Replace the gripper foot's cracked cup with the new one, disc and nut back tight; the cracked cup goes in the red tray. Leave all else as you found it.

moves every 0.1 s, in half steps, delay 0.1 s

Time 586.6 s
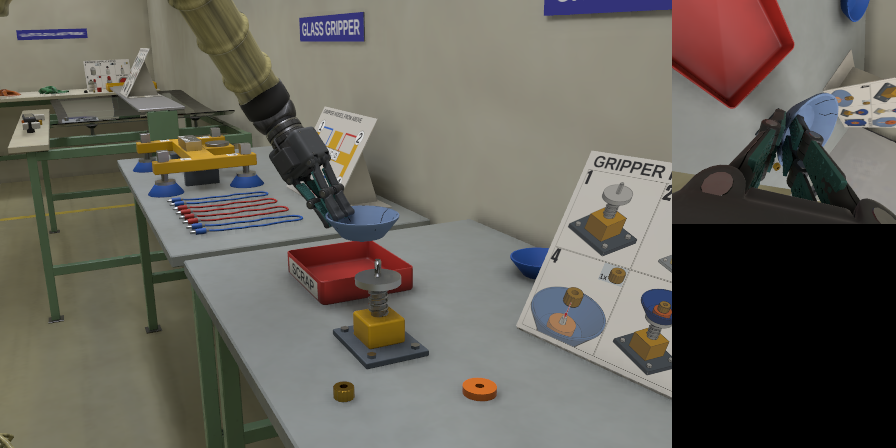C516 R499579535549579463563438452009e434460473

R494542598500526500500e516572597
R493546596502524499500e534590575
R494550591502520499500e544602558
R498548568500516500500e543594540
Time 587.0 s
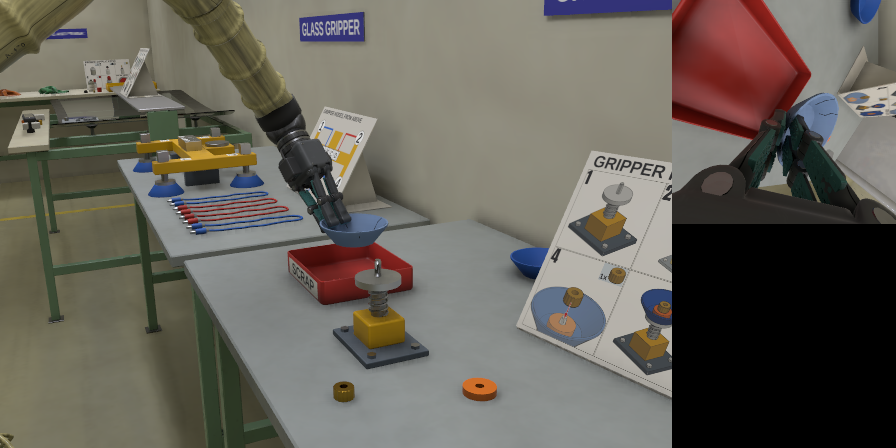C516 R498587554542579455554438442009e438473487

R497540543499510498500e533574522
R498522520501504497500e518540508
hold
hold
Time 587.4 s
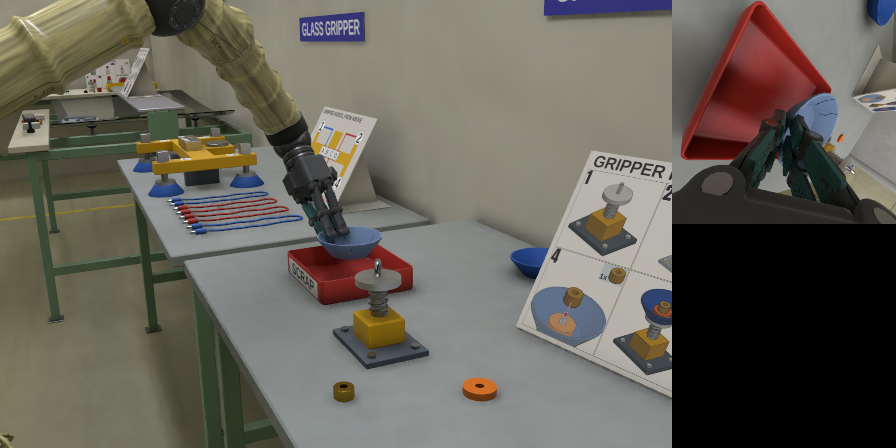C516 R497596564538578451548438438009e445489493

hold
hold
hold
R500500500
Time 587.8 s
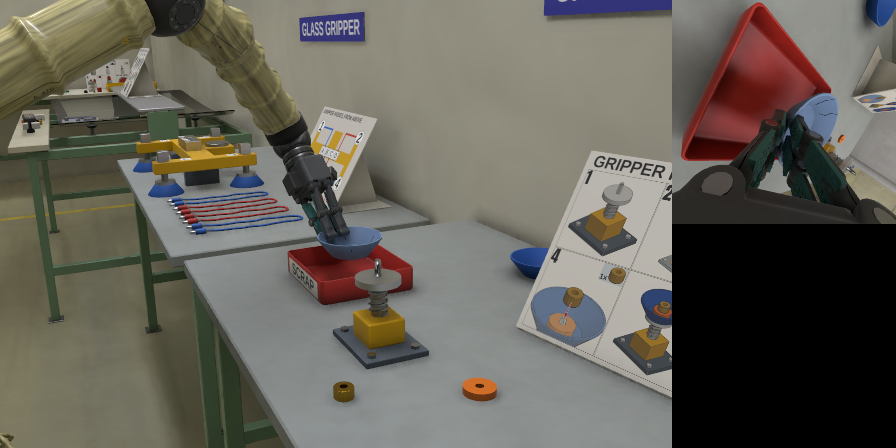C516 R497596564538579452548438438009e445489493

hold
hold
R499500498
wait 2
R503520498
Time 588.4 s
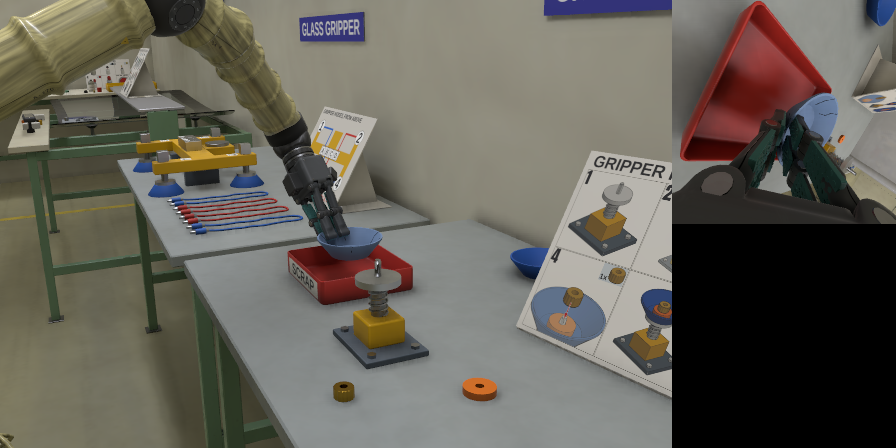C516 R497596564538579452548438438009e445489493

R506544499e513530506
R504558500e530554497
R502556499e533556493
R499542498500500500500
